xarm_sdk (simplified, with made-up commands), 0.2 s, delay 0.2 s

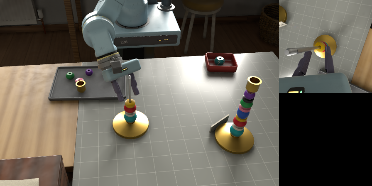R 710 -79 117, 55 28 -78, 45 -89 0, 39. Camera 1293 -91 656, -74 8 -67, 10 100 0
arm.set_servo_cartesian([710.1, -79.3, 116.8, 180.0, -38.3, 26.9])
arm.set_gripper_position(458)

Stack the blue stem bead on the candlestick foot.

arm.set_servo_cartesian([618.2, -102.0, 110.3, 180.0, -38.1, 34.2])
arm.set_gripper_position(494)
